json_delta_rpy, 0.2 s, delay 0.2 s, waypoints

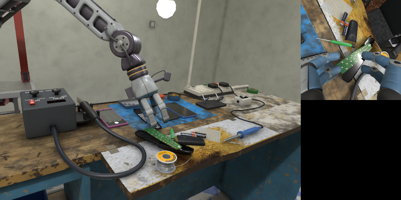R 958 495 48, 43 25 -87, 86 -40 32, 46, tips 18 -31 131, 18 31 131, -18 31 131, -18 -31 131. Camera 1404 160 315, -79 53 -33, 53 84 7

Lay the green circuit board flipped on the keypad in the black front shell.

{"arm": {"position": {"x": -17.8, "y": 1.4, "z": -1.0}, "rotation": {"roll": -5.0, "pitch": -2.3, "yaw": 15.9}, "thumb": {"thumb_x": 0.0, "thumb_y": 0.4, "thumb_z": 0.0}, "index": {"index_x": 0.0, "index_y": -0.4, "index_z": -0.1}, "middle": {"middle_x": 0.0, "middle_y": -0.2, "middle_z": -0.1}, "ring": {"ring_x": 0.0, "ring_y": -0.2, "ring_z": 0.0}}}
